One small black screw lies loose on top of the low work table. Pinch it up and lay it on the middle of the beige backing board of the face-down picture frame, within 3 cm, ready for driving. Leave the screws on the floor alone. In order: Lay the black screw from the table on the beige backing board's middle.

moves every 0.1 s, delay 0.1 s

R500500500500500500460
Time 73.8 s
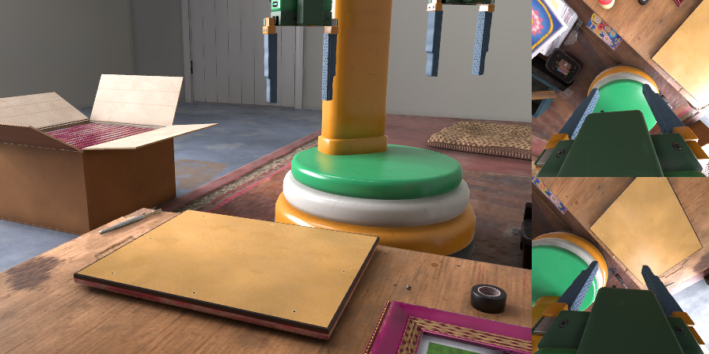C516 R512525440499600500407499464080e482446477 L576516456500600499407499464080e596460503

R506500495500503500460
R514500487500507500463
R524501478500510500500
R533502470500511500500
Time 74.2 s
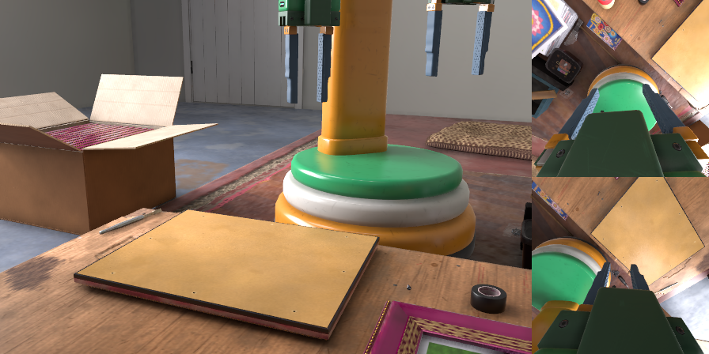C516 R516525437499600500404499471029e485448475 L576516456500600499407499464080e596460503

R538502465500512500500
R539502463499513500500
R539502464499513499500
R539502464499513499500
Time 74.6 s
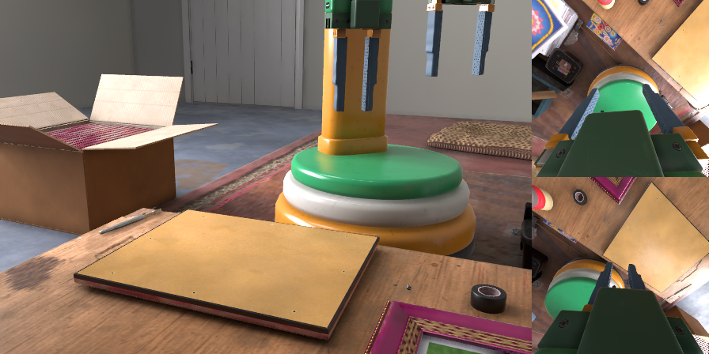C516 R532526422499600501401499489028e501456464 L576516456500600499407500464080e596460503

R536503467499513500500
R532504471499513500500
R524505478498511499500
R516505485498509499500
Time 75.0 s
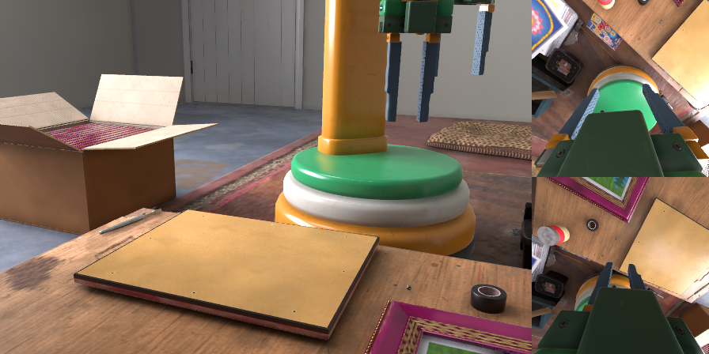C516 R546528409499600501400499507028e520455451 L576516456500600499407500464080e596460503

R509504492499506499500
hold
hold
hold
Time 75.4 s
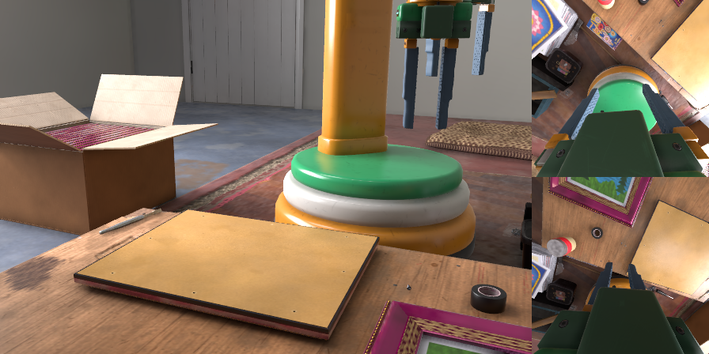C516 R549530406500600500401500514028e526452447 L576516456500600499407499464080e596460503

R500501501
R500503501e501503500 L500503501e500503500
R500508500e501508500 L500508501e500508500
R500513500e500514499 L501514501e500515500
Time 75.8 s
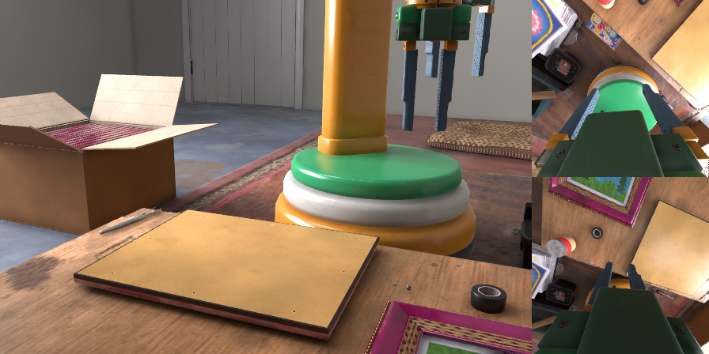C516 R549531406500600500401500514028e526453448 L576517456500600499407499464080e596461503

R500518500e500519499 L501519500e500519500
R500523500e501520499 L500523500e500521500
R500527501e504520498 L500527500e501521500
R500525501e503520499 L500525501e501521500
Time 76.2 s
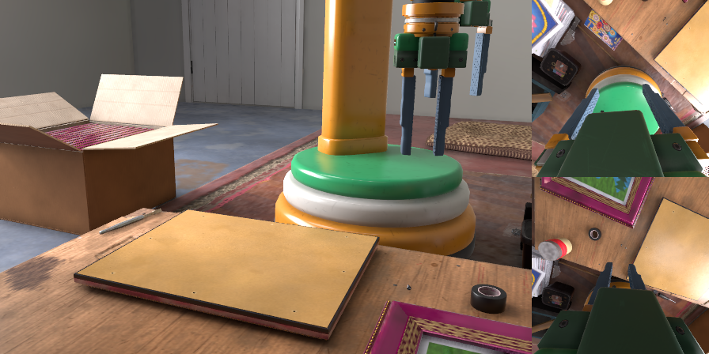C516 R549540406500600500401500514028e526460447 L576525456500600499407499464080e596468503

R500521500e501520499 L500521501e500521500
R500520500e500520499 L500520500e500521500
R500519500e500521500 L500520500e500521500
R500520501e500521500 L500520500e500521500
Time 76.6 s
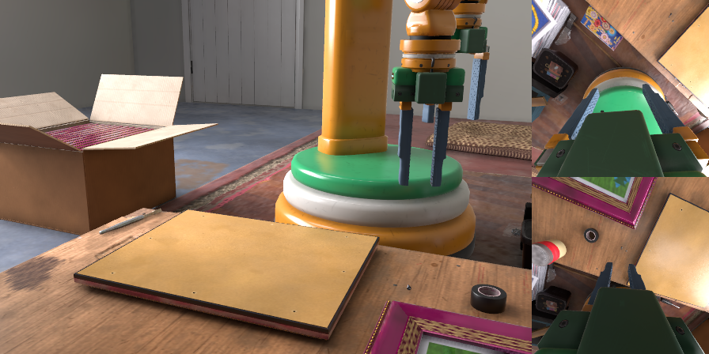C516 R549549406500600500401500514028e527468447 L576535456500600499407499464080e597477503

R500519501e500521500 L500519501e500521500
R500520500e500520499 L500520500e500521500
R500521500e501520499 L500522500e500521500
R500520500e500521500 L500521500e500521500
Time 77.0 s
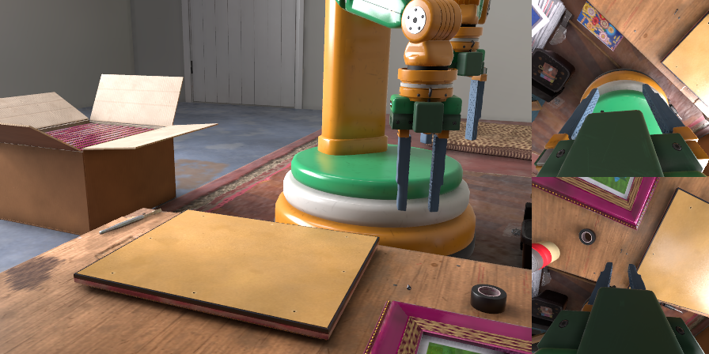C516 R549558406500600500401500514028e526477447 L576544456500600499407499464080e597486503

R500519501e500521500 L500520501e500521500
R500520500e500520500 L500520501e500521500
R500520500e500520499 L500520500e500521500
R501520500e500521500 L500520500e500521500
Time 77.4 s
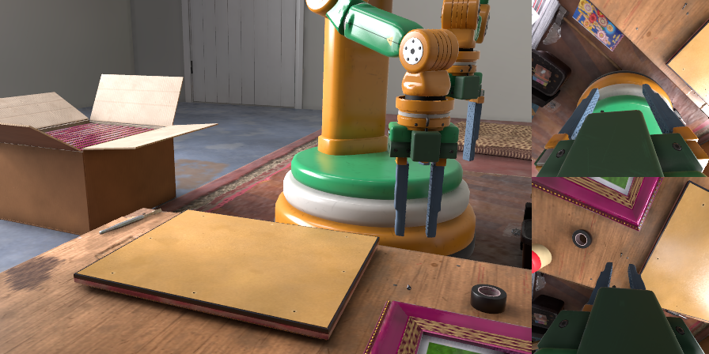C516 R549567406500600500401500514028e526486447 L576553456500600499407499464080e596495503

R500521501e501521500 L500521500e500521500
R500520501e501521500 L500521500e500521500
R500520500e500520499 L501520500e501521500
R500518500e499521500 L501518500e500521500
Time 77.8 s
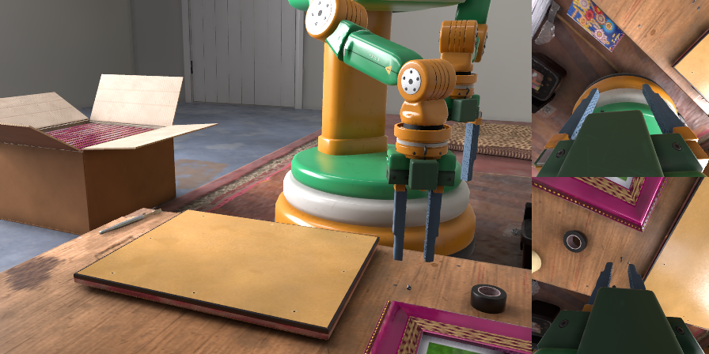C516 R549576406500600500401500514028e527495447 L576562456500600499407499464080e596503503

R500513500e497522501 L500514501e500521500
R500507500e498514501 L500508501e500513500
Re500505500
hold
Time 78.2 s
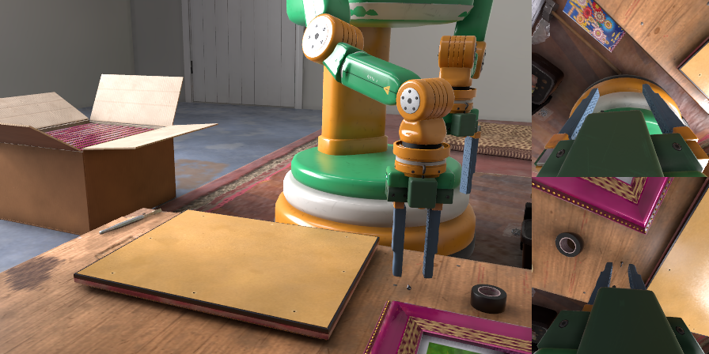C516 R549580406500600500401500514028e525503448 L576566456500600499407499464080e597511503

hold
R500501501
R500503501500501501500
R499505501500502501500
R499505500
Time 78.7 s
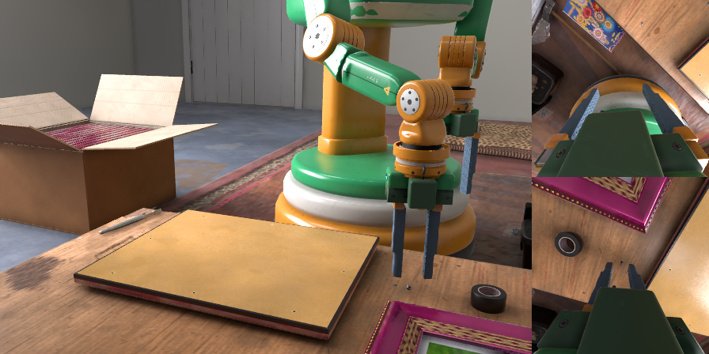C516 R549581406500600500401500515028e526503448 L576567456500600499407499464080e596511503

R499505500499502500500
R500505500499502500500
R500505501500502500500
R500505501
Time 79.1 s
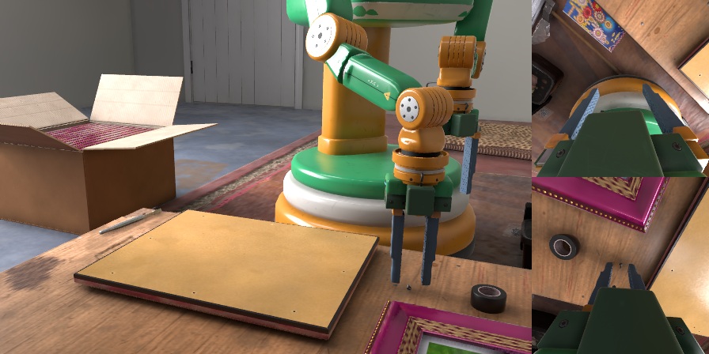C516 R549583406500600500402500518028e527503447 L576567456500600499407499464080e596511503

R500505500
R500505500
R500505500
R499505500
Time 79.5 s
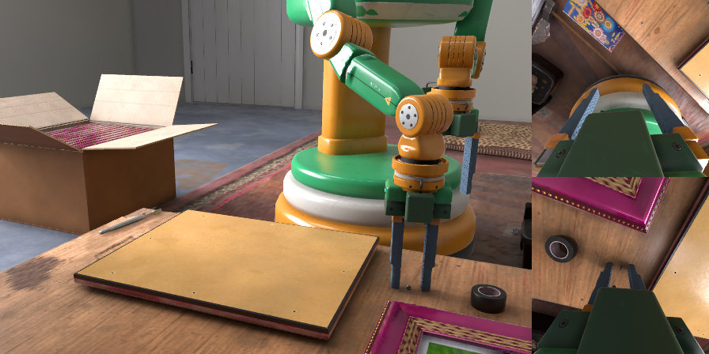C516 R549586406500600500402500518028e529502446 L576567456500600499407499464080e596511503

R500500500
hold
hold
hold
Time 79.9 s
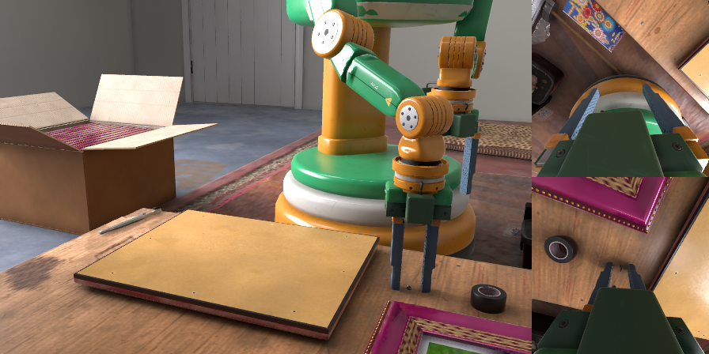C516 R549586406500600500402500518028e529502446 L576567456500600500407499464080e597511503

hold
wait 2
R499499500500500500477
hold
hold
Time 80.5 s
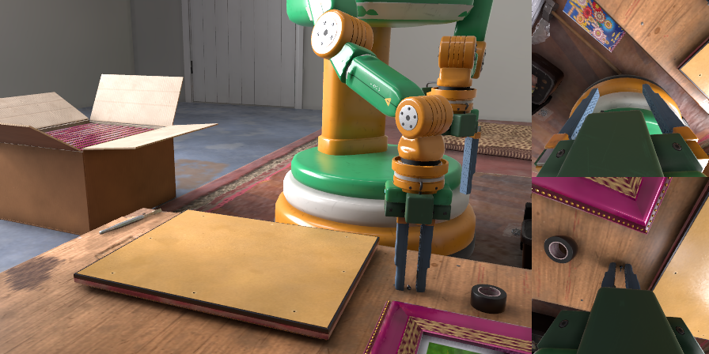C516 R549586406500600500402500518006e529502446 L576567456500600499407499464080e596511503

R500500501
hold
R500500501500500500497
hold
hold
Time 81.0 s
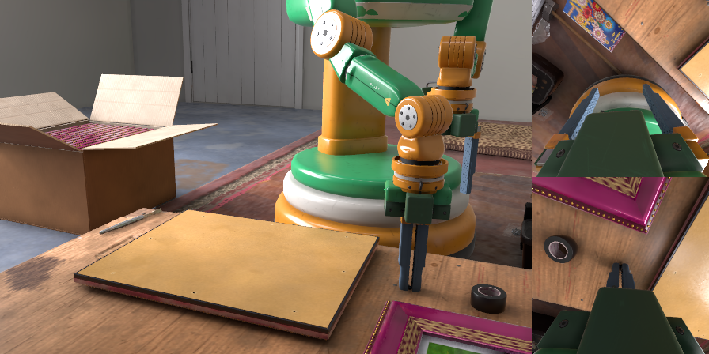C516 R549586406500600500402500518004e529502446 L576567456500600499407499464080e596511503

R499493501499500500505
R497486501
R489479503500500500500
R479474507
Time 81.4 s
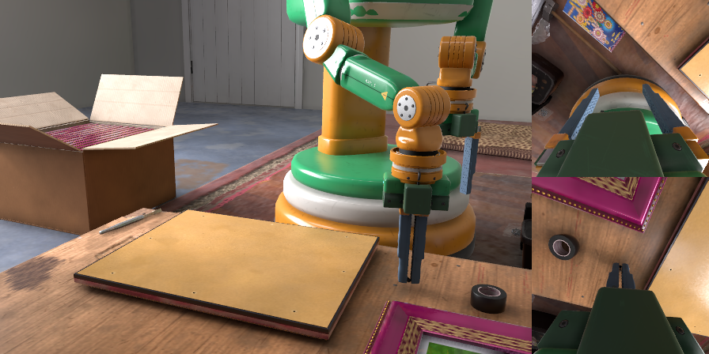C516 R548582407500600499402500518005e526504448 L576567456500600499407499464080e597511503

R468474511
R459478513
R453484514
R451490515
